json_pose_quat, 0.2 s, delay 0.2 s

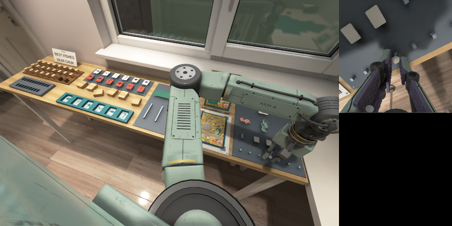R 590 -205 38, 0 0 -100, -37 -93 0, 13. Base. Camera 224 35 548, 56 30 -77, 46 -89 0
{"arm": {"position": [0.590, -0.205, 0.038], "rotation": [0.001, -0.982, 0.189, 0.002], "gripper": 0.013}, "base": [0.000, 0.000, 0.000]}

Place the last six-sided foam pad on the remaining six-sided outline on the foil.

{"arm": {"position": [0.610, -0.146, 0.055], "gripper": 0.011}}
